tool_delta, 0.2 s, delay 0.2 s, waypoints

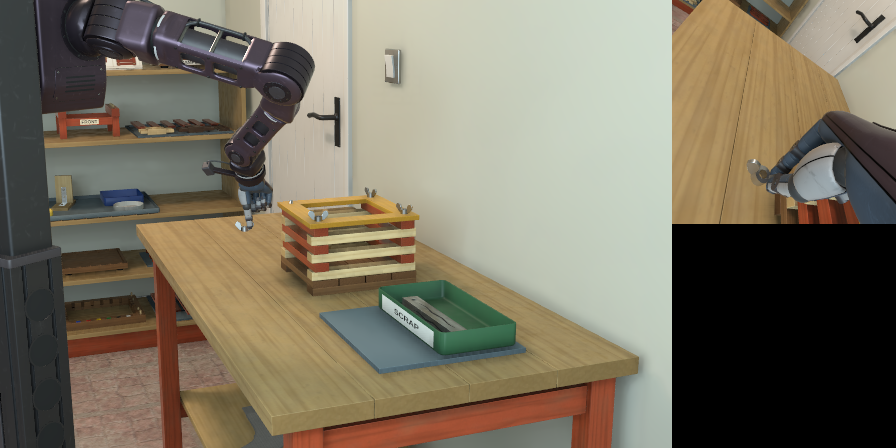R -184 429 1874, 0 100 0, 10 0 99, 0, tips 12 34 105, 14 45 106, 5 37 56, -8 35 50, -18 34 45. Base. Camera 544, 0 23 97, 100 1 0

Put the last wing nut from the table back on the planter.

R497502434500500500500t502510497i500491497m500500500r500499501l500500500 B500500500
